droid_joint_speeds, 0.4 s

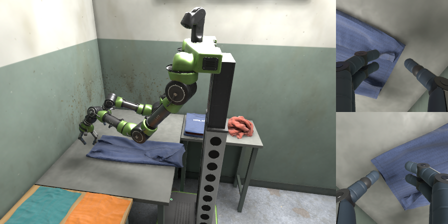R joints -10 24 85 -21 -76 -148, 664 -160 949, 0 0 -100, -92 39 0, 42, tips 0 -30 146, 12 29 147, -12 29 147. L joints -17 31 73 -23 -71 -144, 693 72 943, 0 0 -100, 95 30 0, 41, tips 0 29 146, 12 -28 146, -12 -29 147. Torso joints 678. Base. Camera 15 1112 1760, 13 -88 -46, -99 -15 2

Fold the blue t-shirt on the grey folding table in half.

[0.02, 0.14, -0.25, 0.02, 0.10, -0.02, 0.67, 0.000, 0.000, 0.000, 0.000, 0.000, 0.000, 0.000, 0.000, 0.000, 0.01, 0.00, 0.00, -0.01, 0.00, 0.01, 0.67, 0.000, 0.000, 0.000, 0.000, 0.000, 0.000, 0.000, 0.000, 0.000, 0.000, 0.000, 0.000, 0.000]
